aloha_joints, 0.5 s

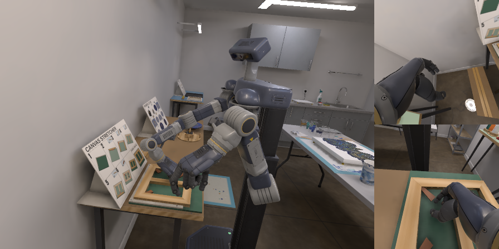R joints -31 66 -72 20 90 -104 -98, 364 94 25, -9 -43 -90, -92 37 -8, 9, tips 15 29 124, 16 63 125, 6 44 73, -10 40 66, -21 39 59. L joints 102 55 -32 106 60 -109 -8, 270 554 281, 1 0 -100, -92 -39 -1, 58, tips 15 -10 125, 23 -83 125, 7 -83 125, -10 -40 66, -22 -39 59. Torso joints 650. Base. Camera 274 1039 626, 4 -95 -31, -99 -7 9
[1.786, 0.960, -0.565, 1.857, 1.049, -1.898, -0.140, 0.60, 0.015, -0.010, 0.125, 0.023, -0.083, 0.125, 0.007, -0.083, 0.125, -0.010, -0.040, 0.066, -0.022, -0.039, 0.059, -0.542, 1.152, -1.254, 0.349, 1.576, -1.821, -1.711, 0.10, 0.015, 0.029, 0.124, 0.016, 0.063, 0.125, 0.006, 0.044, 0.073, -0.010, 0.040, 0.066, -0.021, 0.039, 0.059, 0.650, 0.000, 0.000, 0.000]

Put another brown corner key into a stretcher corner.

[1.786, 0.960, -0.565, 1.856, 1.049, -1.898, -0.141, 0.61, 0.015, -0.010, 0.125, 0.023, -0.083, 0.125, 0.007, -0.083, 0.125, -0.010, -0.040, 0.066, -0.021, -0.039, 0.060, -0.482, 1.131, -1.257, 0.463, 1.568, -1.825, -1.651, 0.11, 0.015, 0.029, 0.124, 0.015, 0.064, 0.125, 0.006, 0.043, 0.074, -0.010, 0.040, 0.065, -0.021, 0.039, 0.059, 0.649, 0.000, 0.000, 0.000]
